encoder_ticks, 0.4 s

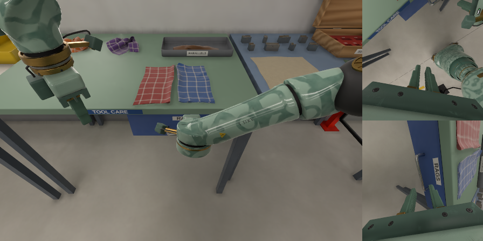R joints 105 12 -120 105 -163 84 -3, 556 -29 836, 66 0 -75, 75 2 66, 32. L joints 128 49 -104 114 -107 108 -20, 458 219 1016, 0 0 -100, -74 -68 0, 13. Torso joints 248. Base. Head 0 46. Camera 186 0 1283, 69 0 -72, 0 -100 0
3248,2184,687,3245,193,3008,2013,32,3508,2608,862,3341,835,3277,1821,13,248,0,0,2048,2048,2571

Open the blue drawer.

3223,2097,600,3120,174,2917,2119,32,3509,2608,862,3342,835,3277,1822,13,248,0,0,2048,2047,2572
